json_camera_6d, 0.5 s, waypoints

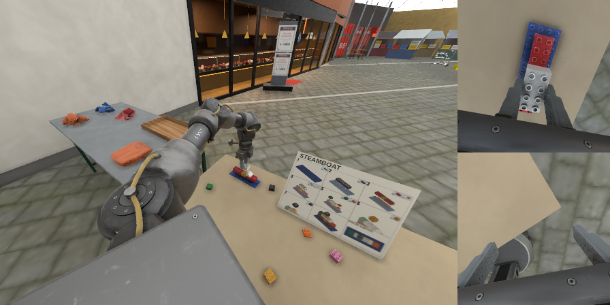R 584 533 167, 0 81 59, 55 49 -67, 110. L 88 72 901, 0 81 59, 61 -46 64, 31. Base. Head 56 36. Camera 692, 0 -81 -59
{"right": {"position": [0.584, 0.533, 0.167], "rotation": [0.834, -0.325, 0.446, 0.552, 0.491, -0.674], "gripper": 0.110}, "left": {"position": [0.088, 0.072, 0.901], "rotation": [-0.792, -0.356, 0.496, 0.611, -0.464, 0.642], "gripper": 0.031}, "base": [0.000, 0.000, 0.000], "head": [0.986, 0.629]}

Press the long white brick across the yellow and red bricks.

{"right": {"position": [0.583, 0.533, 0.167], "rotation": [0.834, -0.325, 0.446, 0.552, 0.491, -0.674], "gripper": 0.110}, "left": {"position": [0.086, 0.075, 0.908], "rotation": [-0.782, -0.366, 0.504, 0.623, -0.462, 0.632], "gripper": 0.022}, "base": [0.000, 0.000, 0.000], "head": [0.985, 0.629]}
